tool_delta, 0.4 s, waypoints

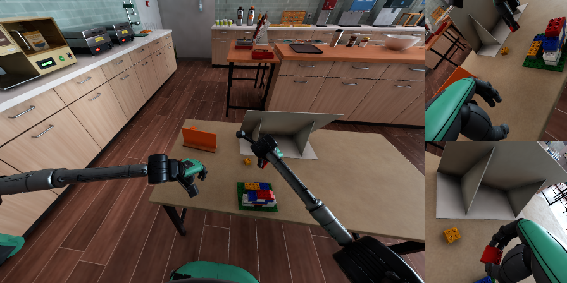R 219 520 397, 0 100 1, 71 -1 70, 25, tips 15 26 124, 24 66 125, 6 66 125, -10 41 57, -21 41 52. L -68 504 292, -1 100 1, -61 0 -79, 39, tips 15 -20 124, 24 -74 125, 6 -74 125, -10 -40 66, -21 -39 60. Base. Head 7 40. Camera 1351, -1 70 72, 100 1 0

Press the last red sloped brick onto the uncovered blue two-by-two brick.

R484443475501499466485t505537484i497481493m499482492r499500500l500500500 L500500500500500500499t500500500i500499500m500499500r500500499l500500500
